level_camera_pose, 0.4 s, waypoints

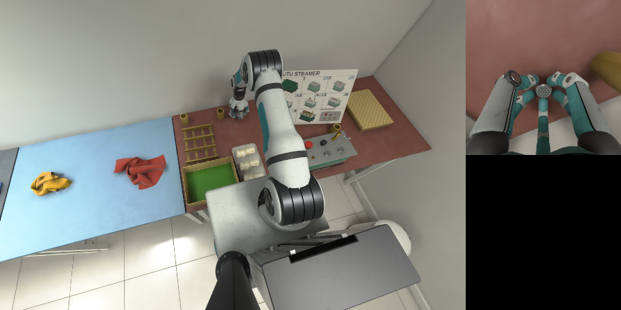R 34 921 715, 0 100 0, -29 0 96, 35, tips 0 -26 147, 23 -8 147, 15 20 147, -15 20 147, -23 -8 147. Base. Camera 936, 0 90 43, 100 0 0
R509730429500600500471500596035t500500500i500500500m500500500r500500500l500500500 B500500500

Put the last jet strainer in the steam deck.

R509731429500600500471500596011t500509500i494502500m495494500r504495500l505502500
